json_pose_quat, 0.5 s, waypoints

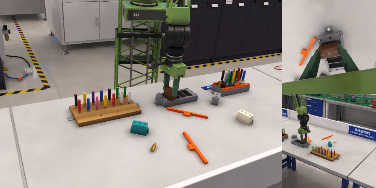R 822 -10 53, 0 1 -100, -94 -34 0, 51. Base. Camera 1832 -333 583, -87 17 -46, 16 98 6
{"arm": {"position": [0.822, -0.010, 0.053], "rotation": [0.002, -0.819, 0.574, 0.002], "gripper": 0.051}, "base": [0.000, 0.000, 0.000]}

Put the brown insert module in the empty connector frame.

{"arm": {"position": [0.824, -0.012, 0.050], "rotation": [0.004, -0.818, 0.575, 0.002], "gripper": 0.041}, "base": [0.000, 0.001, 0.000]}
